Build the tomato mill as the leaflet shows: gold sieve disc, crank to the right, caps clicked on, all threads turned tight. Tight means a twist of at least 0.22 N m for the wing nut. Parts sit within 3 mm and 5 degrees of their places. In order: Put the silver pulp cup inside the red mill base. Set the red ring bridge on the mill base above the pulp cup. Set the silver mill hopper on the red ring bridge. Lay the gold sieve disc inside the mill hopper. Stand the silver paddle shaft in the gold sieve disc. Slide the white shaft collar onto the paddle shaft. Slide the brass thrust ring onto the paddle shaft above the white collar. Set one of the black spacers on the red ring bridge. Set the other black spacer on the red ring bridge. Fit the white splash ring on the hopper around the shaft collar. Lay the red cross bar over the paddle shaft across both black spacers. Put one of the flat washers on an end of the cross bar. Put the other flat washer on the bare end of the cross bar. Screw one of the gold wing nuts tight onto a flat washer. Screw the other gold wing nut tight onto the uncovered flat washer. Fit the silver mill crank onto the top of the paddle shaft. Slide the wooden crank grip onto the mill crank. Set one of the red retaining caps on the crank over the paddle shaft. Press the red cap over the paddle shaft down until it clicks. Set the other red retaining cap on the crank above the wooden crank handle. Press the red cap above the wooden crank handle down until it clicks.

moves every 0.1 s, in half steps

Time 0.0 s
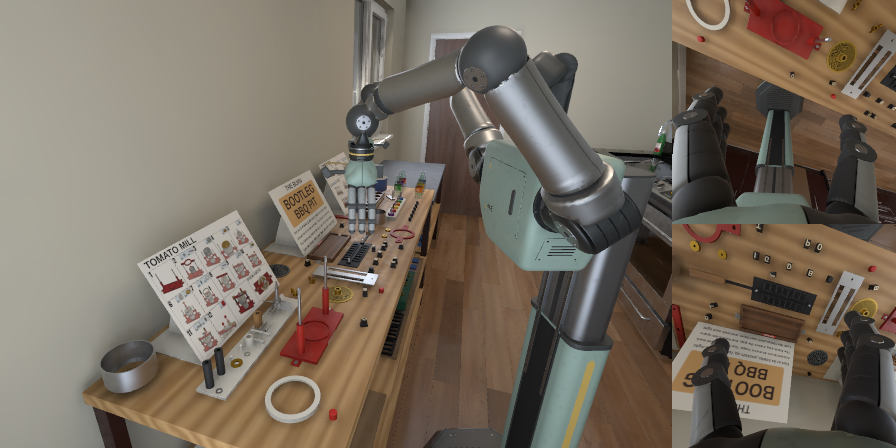C521 R529583594501600500500500400126t500425645i523574647m500574647r477574647e604498584 L517578466500600501501499600126t500576645i523426647m500426647r477426647e563491403

R504498498 L504498498
L504498498500472500500
L502498497500432500500
L501500498500406500500
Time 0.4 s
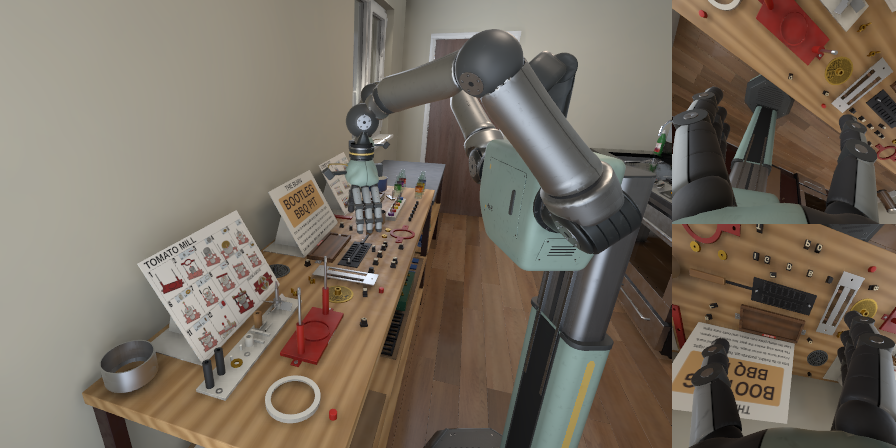C521 R530583594501600499500499400126t500425645i523574647m500574647r477574647e604498584 L517577466500600500467499594126t500576645i523426647m500426647r477426647e561492403

L501500498499398502500e481518501
L504500498499400502500e494506506
L504498498499398502500e497504505
L504498498499398502500e498502508
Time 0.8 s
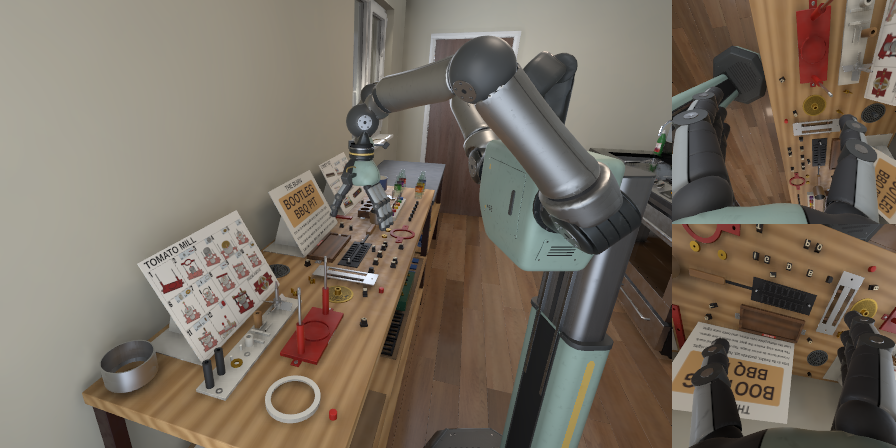C521 R529583594501600499500499400126t500425645i523574647m500574647r477574647e604498584 L517578466499600500415499553126t500576645i523426647m500426647r477426647e559494402

L504498498500398500500e499500509
L504500498500398500500e498502508
L502500497500398500500e500500507
L502498497499398502500e499500506
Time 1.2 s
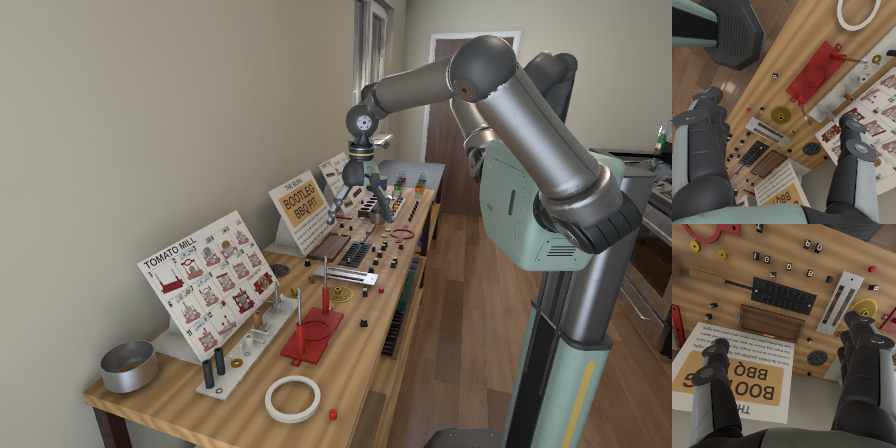C521 R529583594501600499500499400126t500425645i523574647m500574647r477574647e604498584 L517578466500600499405500469126t500576645i523426647m500426647r477426647e559494403

L502498497499398502500e500500507
L503498499500398500500e500500507
L504498498500398500500e497502505
L504498498499398502500e496504502
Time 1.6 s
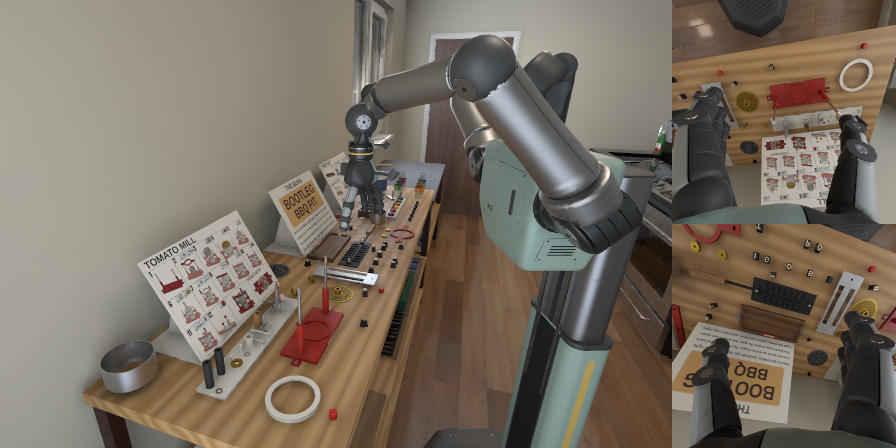C521 R529583594501600499500499400126t500425645i523574647m500574647r477574647e604498584 L517578466500600499454499411126t500576645i523426647m500426647r477426647e559494403

L502500497499398502500e496506502
L502500497500398500500e500502504
L504498498500398500500e499502502
L504498498499424502500
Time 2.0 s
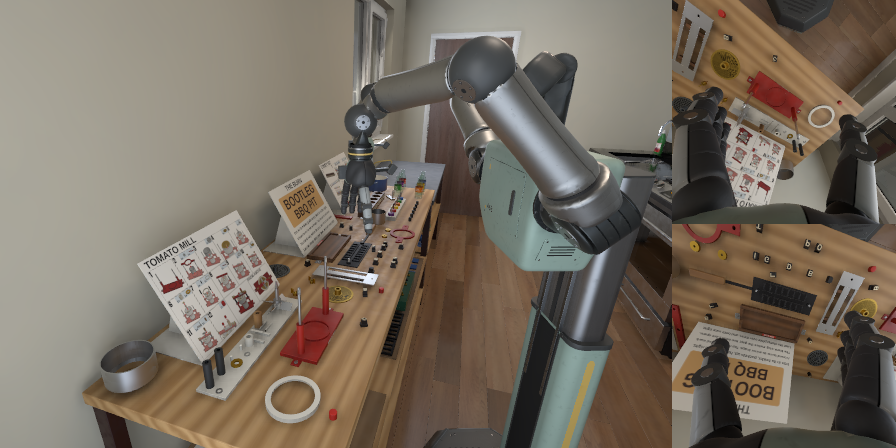C521 R529583594501600499500499400126t500425645i523574647m500574647r477574647e604498584 L517578466501600499527499404126t500576645i523426647m500426647r477426647e559494403

L504498498502466501500e498500503
hold
hold
hold
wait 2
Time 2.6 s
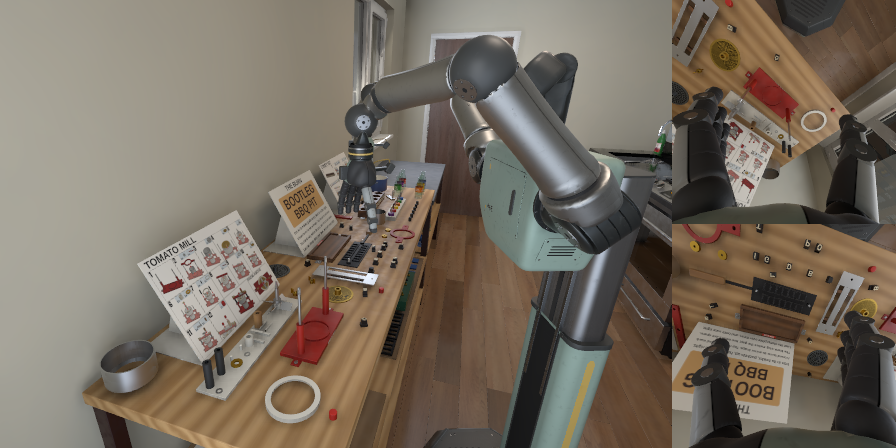C521 R529583594501600499500499400126t500425645i523574647m500574647r477574647e604498584 L517578466501600500534500406126t500576645i523426647m500426647r477426647e559494403

L505498496
hold
hold
hold
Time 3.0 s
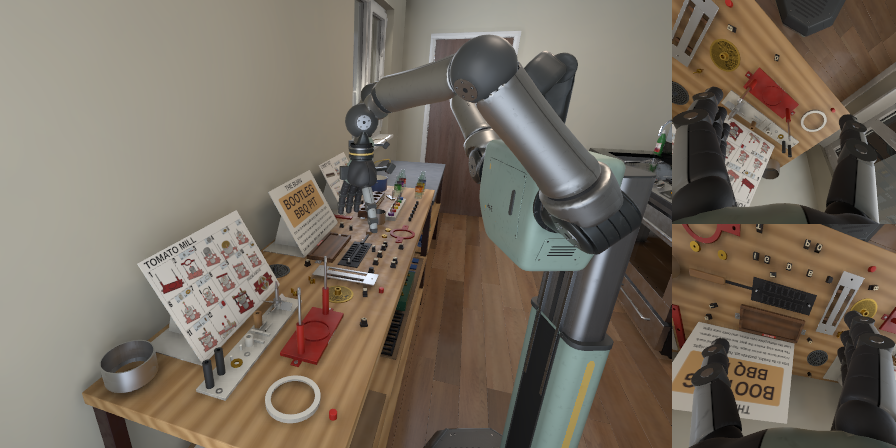C521 R529583594501600499500499400126t500425645i523574647m500574647r477574647e604498584 L517578466501600500534500406126t500576645i523426647m500426647r477426647e559494402

hold
R504498500
R508500502499502502500
R511500504496506502500
R515502506495508501500
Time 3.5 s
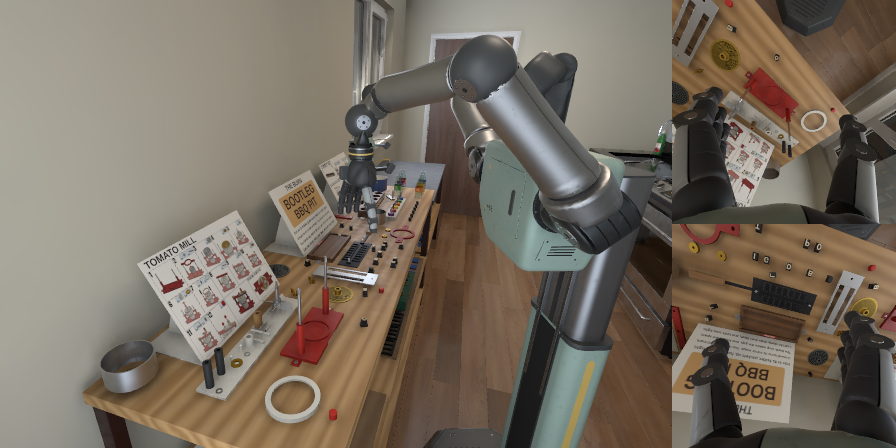C521 R530584595500600498498498400126t500425645i523574647m500574647r477574647e606499585 L517578466501600500534500406126t500576645i523426647m500426647r477426647e559494402

R518506508495508501500
R521508508494508503500
R523510509491510504500 L502498497
R526514508489512503500
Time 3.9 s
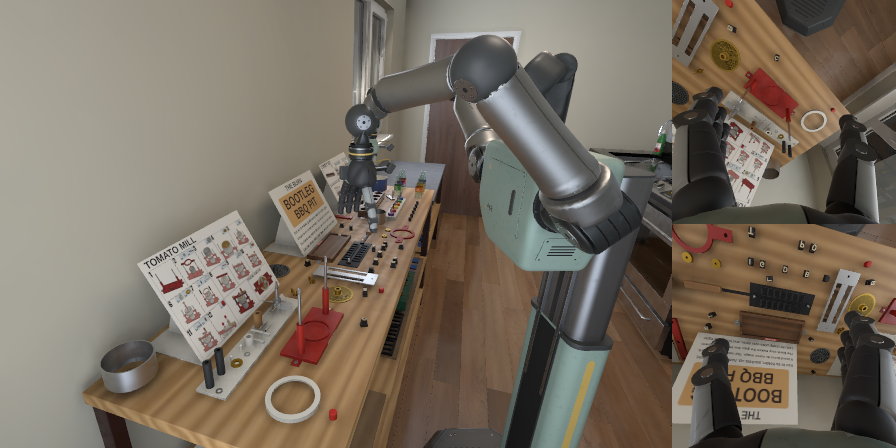C521 R534586597497600492491492401126t500425645i523574647m500574647r477574647e611503589 L517578466501600500534500406126t500576645i523426647m500426647r477426647e559494402

R527518506488512505500
R526522503486512504500e530530524
R524528498485512503500
R523532492484512504500
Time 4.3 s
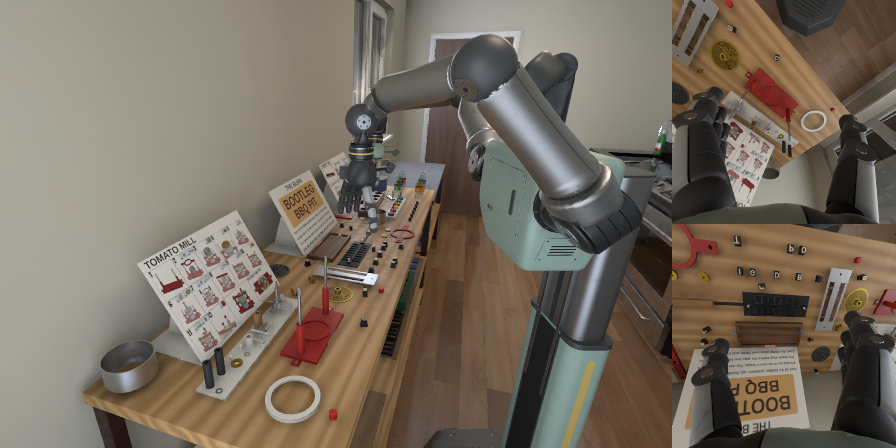C521 R539591598494598482482481403126t500425645i523574647m500574647r477574647e618510595 L517577466501600500534500406126t500576645i523426647m500426647r477426647e559494402

R521534484482510503500
R517536478480508502500
R511540469477508503500e516562528
R505542459477506503500e511572529
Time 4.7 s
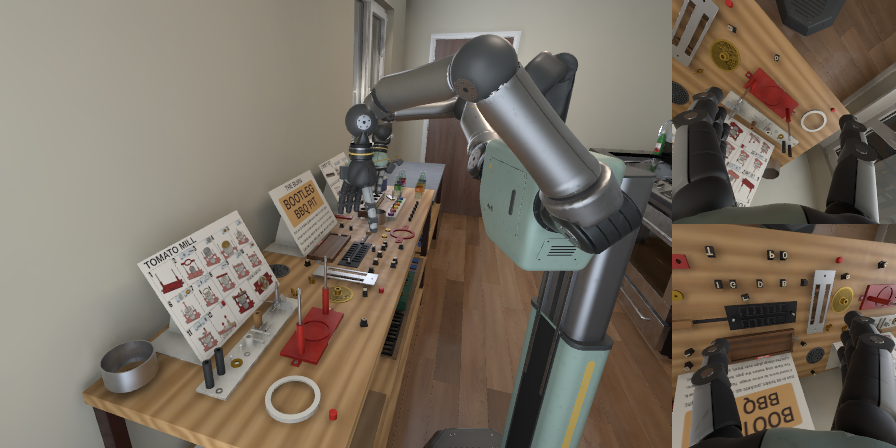C521 R542600593489594468476466409126t500425645i523574647m500574647r477574647e624522601 L517577466501600500534500406126t500576645i523426647m500426647r477426647e559494402

R501542450477504500500e503574527
R496538440477502500500e494572522
R488536428477498500500e488576521
R483532418477494500500e476578518
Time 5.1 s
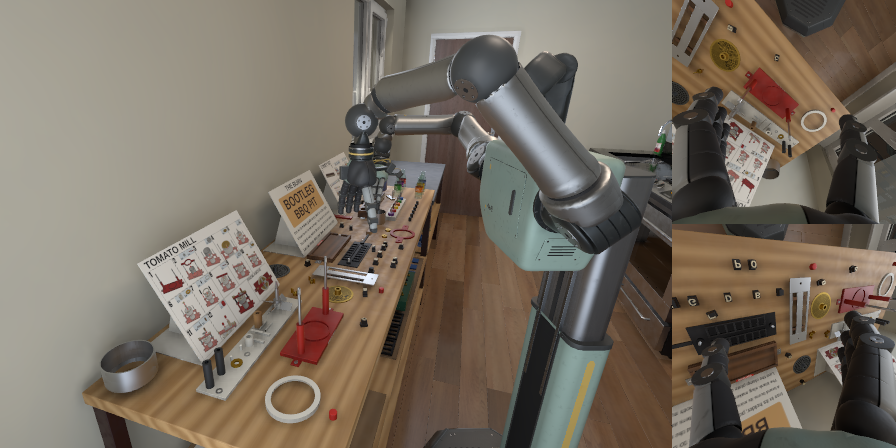C521 R540609580488587452475450417126t500425645i523574647m500574647r477574647e624538606 L517577466501600500534500406126t500576645i523426647m500426647r477426647e559494402

R478528414477492500500e467572513
R476522405479490500500e457572510
R476516401482488499500e450566503
R476508398484484500500e444558500
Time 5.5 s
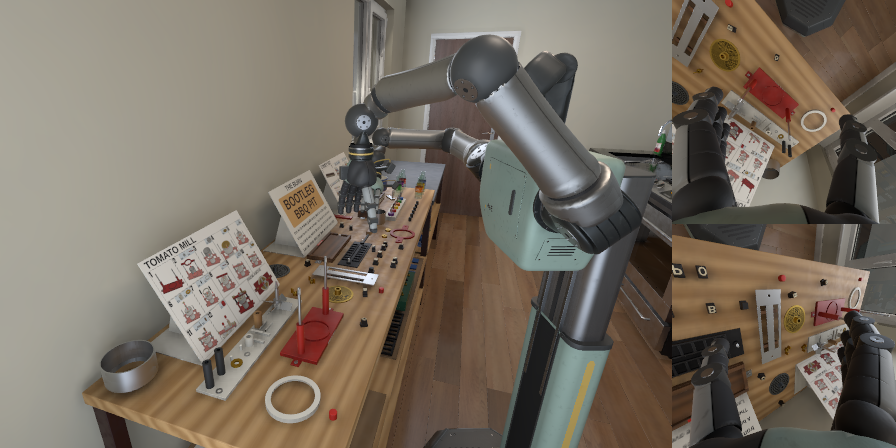C521 R535614560493578438481438424126t500425645i523574647m500574647r477574647e616553608 L517578466501600500534500406126t500576645i523426647m500426647r477426647e559494402

R477504399488482500500e437550493
R479498400493482500500e432536490
R480496403496482500500e427524486
R484494408498482499500e424512484
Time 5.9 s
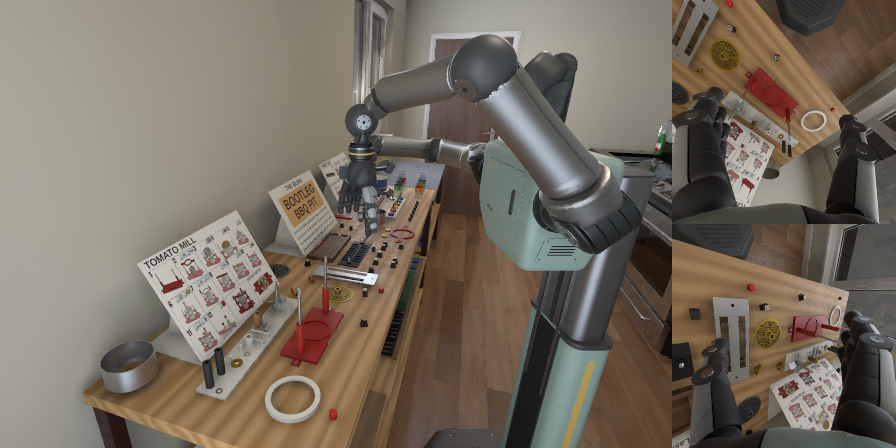C521 R530614541501574433490433426126t500425645i523574647m500574647r477574647e601561606 L517577466501600500534500406126t500576645i523426647m500426647r477426647e559494402

R487492414503482499500e425508478
R491490421506482501500e425494478
R492490426511482502500e426484471
R494486434514482504500e431476467
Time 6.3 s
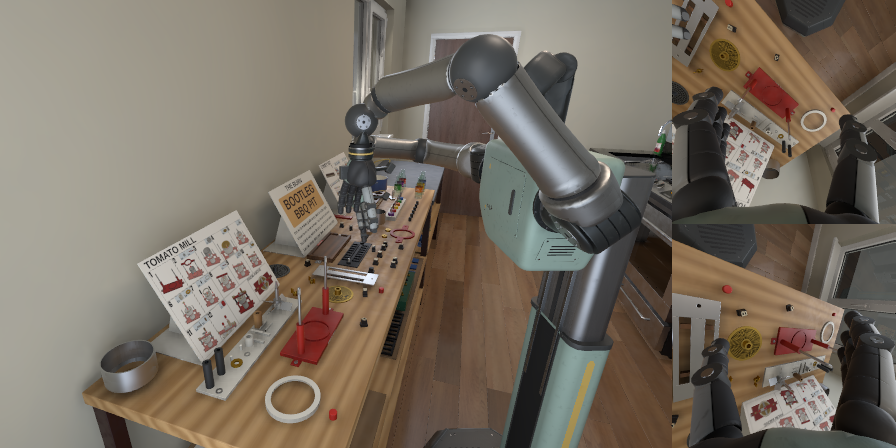C521 R527613521511577437502437423126t500425645i523574647m500574647r477574647e585560601 L517577466501600500534500406126t500576645i523426647m500426647r477426647e559494402

R496488442516484505500e436468470
R498488448519486504500e438460467
R499488458519486504500e445454463
R498486467519488507500e454452464
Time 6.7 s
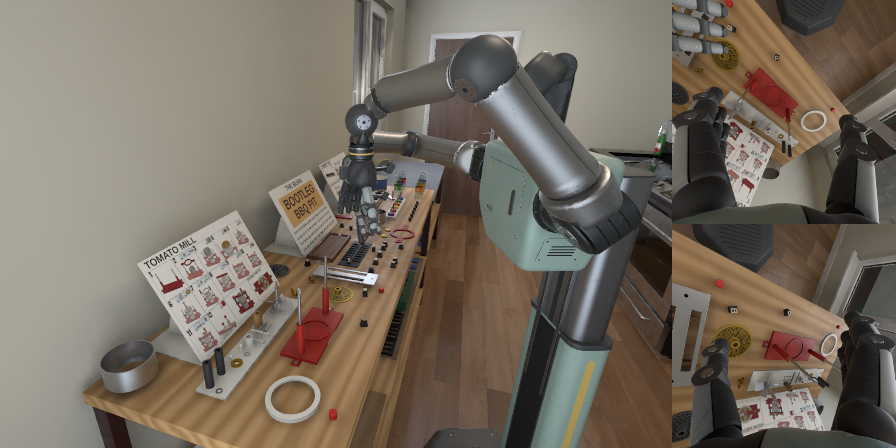C521 R526611510516585449513447416126t500425645i523574647m500574647r477574647e572551594 L517577466501600500534500406126t500576645i523426647m500426647r477426647e559494402

R499486474523490509500e460446465
R499488481524492507500e461444459
R497488489524492507500e467444460
R494488494523494509500e475444463
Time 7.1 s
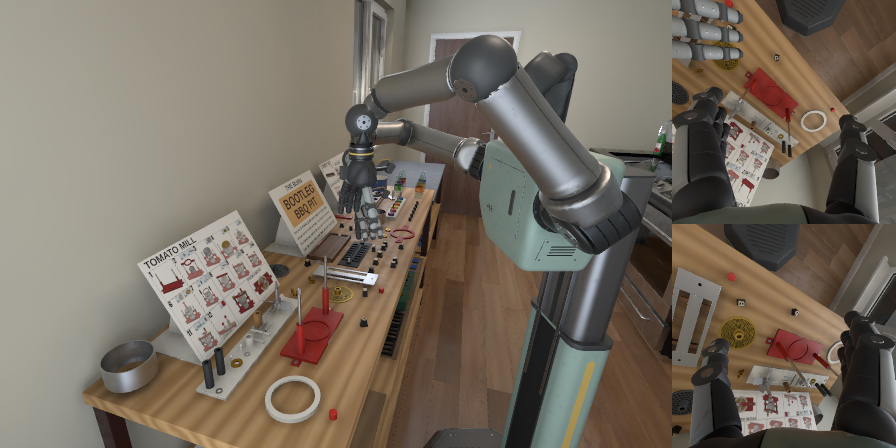C521 R525608507514593466522464409126t500425645i523574647m500574647r477574647e565539586 L517578466501600500534500406126t500576645i523426647m500426647r477426647e559494402

R494486499523496509500e482444467
R495486504521496508500e485448466
R496486507520498509500e490452469
R495486509520500509500e494454471
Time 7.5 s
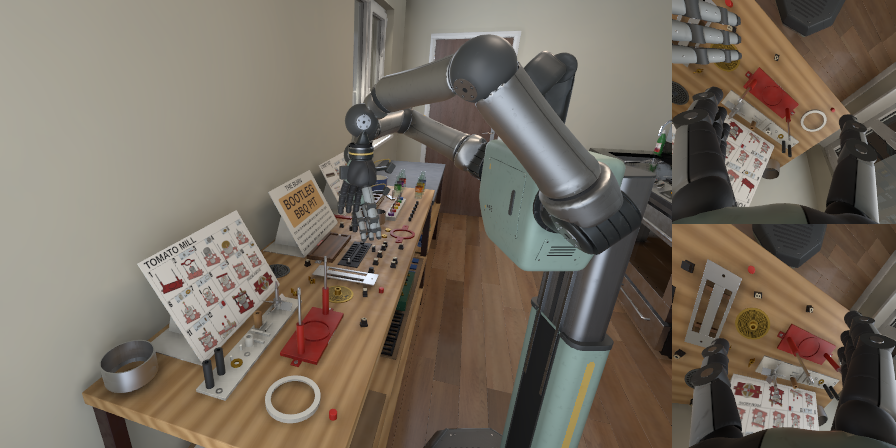C521 R523606508509598482526481405126t500425645i523574647m500574647r477574647e562527579 L517577466501600500534500406126t500576645i523426647m500426647r477426647e559494402

R494486510517500507500e495458472
R494486510515500506500e498462476
R495486509514500508500e500468479
R498488508512500507500e499474481
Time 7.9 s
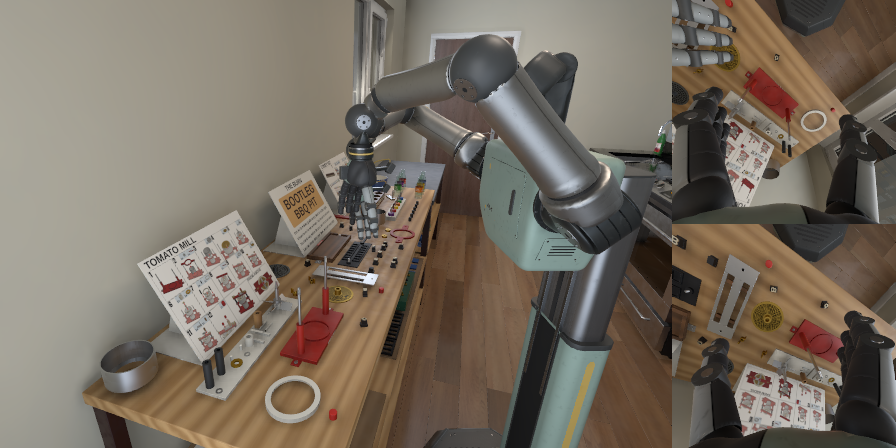C521 R521603511503600494526493404126t500425645i523574647m500574647r477574647e562519575 L517578466501600500534500406126t500576645i523426647m500426647r477426647e559494402

R498488508509500505500e499478481
R499492506507502504500e499484486
R499494502505502503500
R500496500
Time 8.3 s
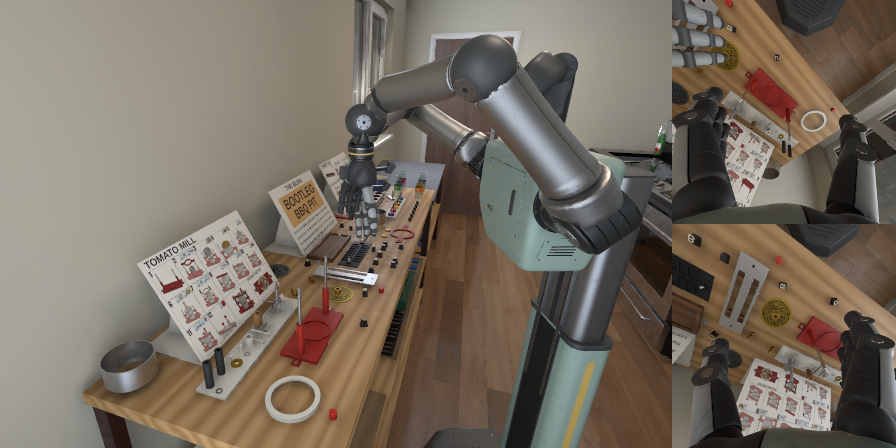C521 R520602513500600500526500403126t500425645i523574647m500574647r477574647e563515572 L517577466501600500534500406126t500576645i523426647m500426647r477426647e559494402

hold
R503498499
hold
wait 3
R505498496
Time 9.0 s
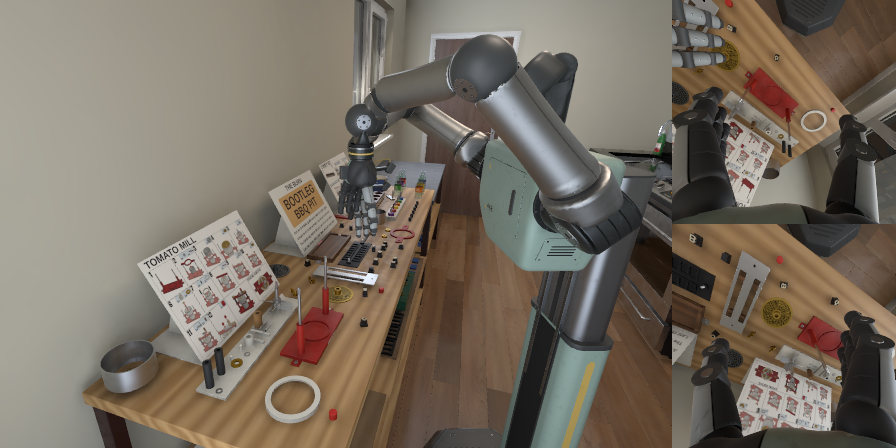C521 R520602513500600500526500403126t500425645i523574647m500574647r477574647e563515572 L517577466501600500534500406126t500576645i523426647m500426647r477426647e559494402

R506496494
hold
hold
hold
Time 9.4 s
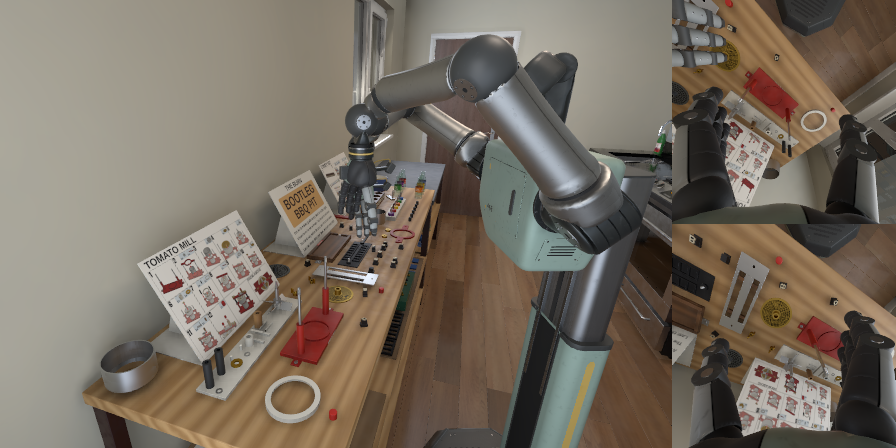C521 R520601513500600500526500403126t500425645i523574647m500574647r477574647e563515572 L517577466501600500534500406126t500576645i523426647m500426647r477426647e559494402

B500496496
B500487485
B499474472
L505500512497500501500 B499463460
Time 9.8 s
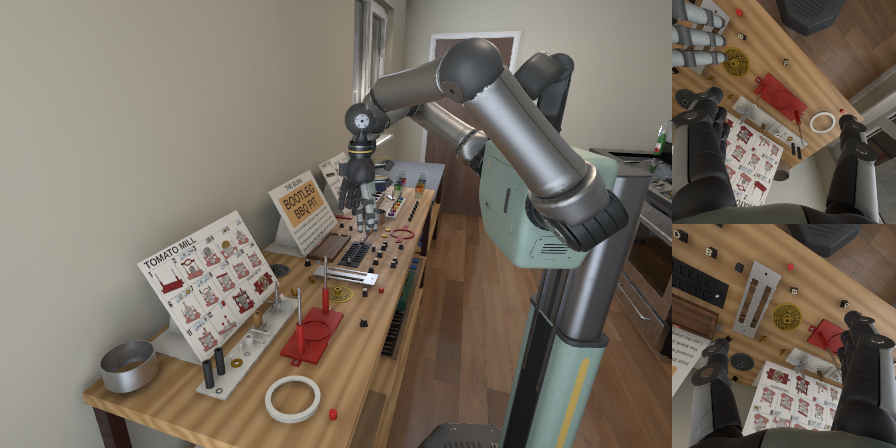C521 R524601525500600501520501402126t500425645i523574647m500574647r477574647e568515581 L517578478501600501529501404126t500576645i523426647m500426647r477426647e557494411

B498454451
B498447443
B497444439
L504496493 B497442437
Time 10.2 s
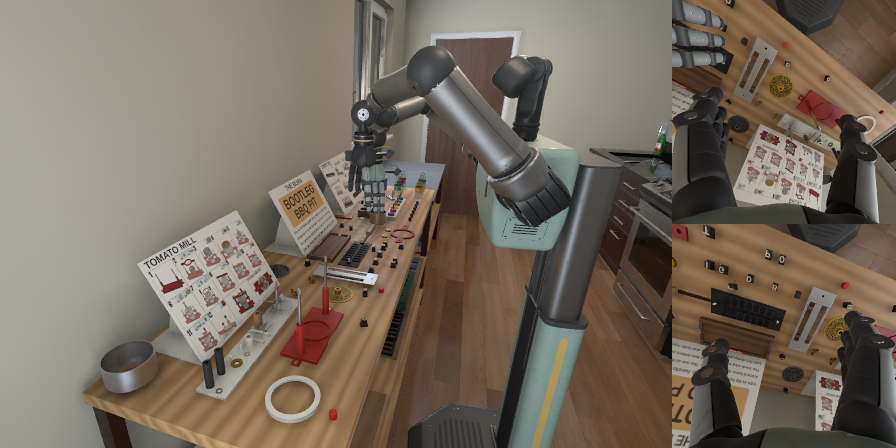C521 R539602571500600499502499400126t500425645i523574647m500574647r477574647e591515614 L525578526501600499511499401126t500576645i523426647m500426647r477426647e551494449

B497446441
B497449444
B498457452
R500498493 B499465462
